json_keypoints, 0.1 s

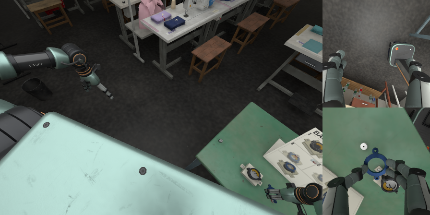R 300 -514 887, 0 0 -100, -39 92 0, 37, tips 0 -26 145, 12 28 146, -12 28 146. L 377 493 1111, 0 0 -100, 0 -100 0, 126, tips 0 75 145, 12 -74 147, -12 -74 147. Base. Camera 113 26 1689, 46 19 -87, 39 -92 0
{"right": {"points": [300.2, -513.9, 1006.6, 311.2, -540.2, 886.6, 288.9, -487.5, 886.6], "thumb": [0.0, -26.3, 144.8], "index": [11.5, 28.2, 146.2], "middle": [-11.5, 28.0, 146.1]}, "left": {"points": [377.1, 492.9, 1230.9, 376.8, 419.8, 1110.9, 376.8, 565.9, 1110.8], "thumb": [0.0, 75.1, 145.4], "index": [11.5, -74.1, 146.5], "middle": [-11.5, -74.1, 146.5]}, "base": [0.0, 0.0, 0.000]}

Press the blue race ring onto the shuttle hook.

{"right": {"points": [340.6, -471.2, 1004.9, 355.6, -485.9, 884.9, 324.9, -456.4, 885.0], "thumb": [0.0, -13.2, 140.8], "index": [11.5, 18.8, 143.9], "middle": [-11.5, 18.6, 143.8]}, "left": {"points": [377.3, 493.0, 1230.7, 377.0, 419.8, 1110.8, 377.0, 565.9, 1110.6]}, "base": [0.0, 0.1, 0.000]}
